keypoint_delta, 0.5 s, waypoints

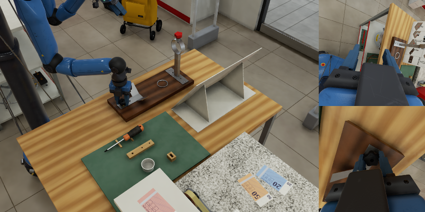R -188 1022 1016, 0 100 0, -98 0 18, 36. L -220 811 1501, 58 82 0, 59 -42 -69, 62. Base. Camera 1073, -1 72 69, 100 1 0

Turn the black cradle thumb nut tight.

R502499498455501464543501534 L500500499 B500500500
